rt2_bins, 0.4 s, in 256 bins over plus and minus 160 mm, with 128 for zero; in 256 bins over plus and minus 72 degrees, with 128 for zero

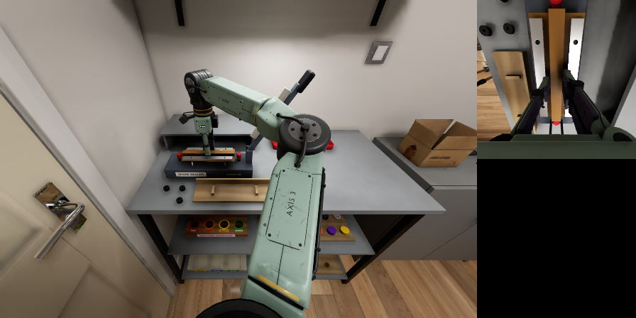R 801 124 114, 0 0 -100, 100 0 0, 21. Base. Head 0 38. Camera 242 1 509, 78 1 -62, 1 -100 0

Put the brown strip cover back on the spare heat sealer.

0 127 128 122 128 128 128 222 128 128 128 128 128
